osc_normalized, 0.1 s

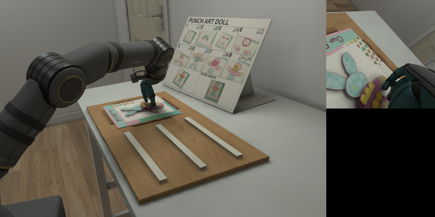R 459 375 804, 0 1 -100, -14 99 1, 22, tips 13 15 91, 13 63 92, 5 37 62. Camera 334 -497 1129, 18 91 -36, 97 -22 -7

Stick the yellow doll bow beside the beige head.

[-0.001, -0.002, 0.014, 0.000, 0.000, 0.000, 0.45, 0.000, 0.000, 0.000, 0.000, 0.000, 0.000, 0.000, 0.000, 0.000]
